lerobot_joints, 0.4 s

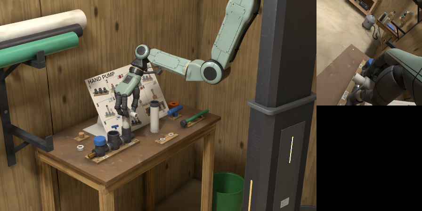R joints -22 12 86 36 -91 -78, 466 291 945, 2 0 -100, -23 97 -1, 28, tips 20 31 148, 31 78 150, 7 78 149, -14 52 67. Torso joints 835. Base. Camera -1163 1301 1801, 75 -53 -40, -58 -81 0
{"j1.pos": -22.4, "j2.pos": 12.3, "j3.pos": 86.2, "j4.pos": 35.9, "j5.pos": -90.9, "j6.pos": -77.9, "grip.pos": 24, "thumb_x.pos": 20.0, "thumb_y.pos": 31.4, "thumb_z.pos": 148.1, "index_x.pos": 31.4, "index_y.pos": 78.4, "index_z.pos": 149.6, "middle_x.pos": 7.2, "middle_y.pos": 78.4, "middle_z.pos": 148.8, "ring_x.pos": -13.6, "ring_y.pos": 51.7, "ring_z.pos": 67.1, "t1.pos": 835.2, "forward.pos": 0.0, "left.pos": 0.0, "turn_left.pos": 0.0}

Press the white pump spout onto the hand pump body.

{"j1.pos": -22.3, "j2.pos": 12.1, "j3.pos": 87.3, "j4.pos": 35.9, "j5.pos": -91.8, "j6.pos": -77.3, "grip.pos": 11, "thumb_x.pos": 24.1, "thumb_y.pos": 74.4, "thumb_z.pos": 131.2, "index_x.pos": 28.1, "index_y.pos": 55.3, "index_z.pos": 141.7, "middle_x.pos": 6.7, "middle_y.pos": 58.5, "middle_z.pos": 141.0, "ring_x.pos": -13.6, "ring_y.pos": 51.5, "ring_z.pos": 67.7, "t1.pos": 834.6, "forward.pos": 0.0, "left.pos": 0.0, "turn_left.pos": 0.0}
